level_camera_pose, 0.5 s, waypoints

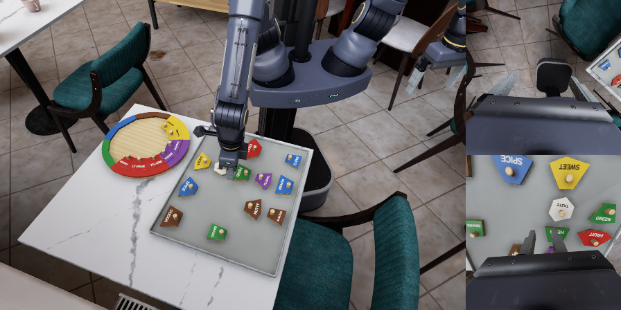R -6 718 536, 0 100 0, 17 0 99, 32. L 527 507 659, 0 100 0, -98 0 -22, 110. Base. Camera 1532, 0 77 64, 100 0 0
R498680384500600500517500599032 L632627415500600500402500478110 B500500500

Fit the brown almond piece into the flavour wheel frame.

R527681357500600500487500599032
